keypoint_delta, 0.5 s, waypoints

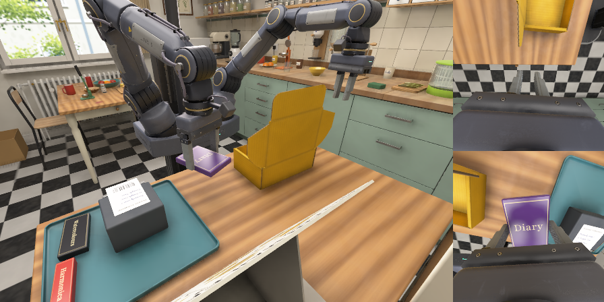R -67 284 482, 0 100 0, -59 0 -81, 84. L 368 192 701, -6 100 -4, -51 0 86, 24. Base. Camera 419, -1 49 87, 100 2 0

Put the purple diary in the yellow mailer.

R601502596523499465481500535 L500500500 B500500500
